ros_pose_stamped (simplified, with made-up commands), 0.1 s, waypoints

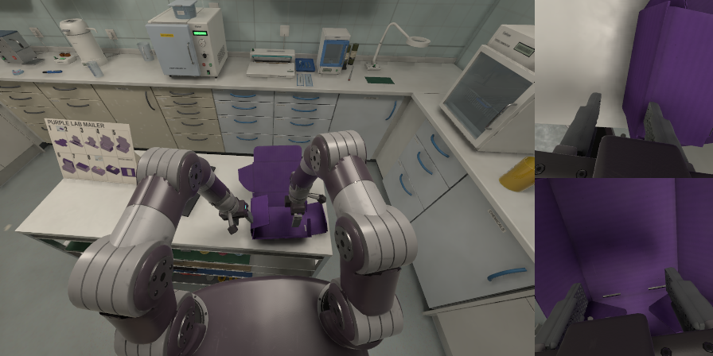R 423 -145 76, 1 0 -100, 100 -4 1, 90. L 402 62 86, 7 -28 -96, -5 -96 28, 51. Base. Camera 14 -5 816, 63 -4 -77, -7 -100 0
right_pose: {position: {x: 0.4232, y: -0.1449, z: 0.0758}, orientation: {x: 0.720, y: 0.694, z: 0.004, w: 0.003}}
right_gripper: {position: 0.0902}
left_pose: {position: {x: 0.4019, y: 0.0624, z: 0.0861}, orientation: {x: 0.989, y: -0.020, z: 0.041, w: 0.141}}
left_gripper: {position: 0.0512}
base: {forward: 0.0000, left: 0.0000, turn_left: 0.000}

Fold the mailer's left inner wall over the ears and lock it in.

right_pose: {position: {x: 0.4262, y: -0.1459, z: 0.0742}, orientation: {x: 0.721, y: 0.693, z: 0.003, w: 0.003}}
left_pose: {position: {x: 0.4045, y: 0.0614, z: 0.0846}, orientation: {x: 0.990, y: -0.020, z: 0.037, w: 0.136}}
left_gripper: {position: 0.0542}
base: {forward: 0.0001, left: -0.0003, turn_left: -0.001}
